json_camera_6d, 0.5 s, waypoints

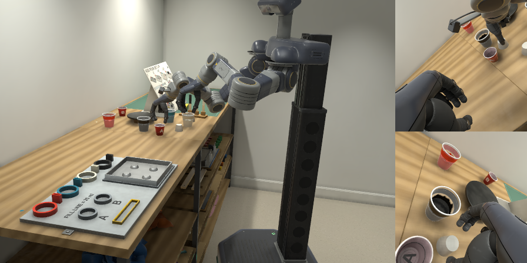R -187 -60 1828, -4 96 29, -80 -20 56, 53, tips 15 13 124, 24 81 126, 7 81 125, -10 40 66, -21 39 60. L -35 -93 1563, -4 96 29, 94 13 -30, 22, tips 15 -29 124, 21 -65 125, 4 -65 125, -13 -66 122, -28 -67 109. Base. Camera 538, 4 -96 -29
{"right": {"position": [-0.187, -0.060, 1.828], "rotation": [-0.596, 0.212, -0.775, -0.802, -0.201, 0.562], "gripper": 0.053, "thumb": [0.015, 0.013, 0.124], "index": [0.024, 0.081, 0.126], "middle": [0.007, 0.081, 0.125], "ring": [-0.010, 0.040, 0.066], "little": [-0.021, 0.039, 0.060]}, "left": {"position": [-0.035, -0.093, 1.563], "rotation": [0.324, -0.259, 0.910, 0.945, 0.134, -0.299], "gripper": 0.022, "thumb": [0.015, -0.029, 0.124], "index": [0.021, -0.065, 0.125], "middle": [0.004, -0.065, 0.125], "ring": [-0.013, -0.066, 0.122], "little": [-0.028, -0.067, 0.109]}, "base": [0.000, 0.000, 0.000]}

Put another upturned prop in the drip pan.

{"right": {"position": [-0.188, -0.031, 1.837], "rotation": [-0.596, 0.212, -0.774, -0.802, -0.203, 0.562], "gripper": 0.038, "thumb": [0.015, 0.020, 0.124], "index": [0.024, 0.071, 0.126], "middle": [0.007, 0.071, 0.125], "ring": [-0.010, 0.040, 0.065], "little": [-0.021, 0.040, 0.060]}, "left": {"position": [-0.035, -0.093, 1.562], "rotation": [0.324, -0.259, 0.910, 0.945, 0.134, -0.299], "gripper": 0.022, "thumb": [0.015, -0.028, 0.124], "index": [0.021, -0.066, 0.125], "middle": [0.004, -0.065, 0.125], "ring": [-0.013, -0.066, 0.122], "little": [-0.028, -0.068, 0.109]}, "base": [0.000, 0.000, 0.000]}
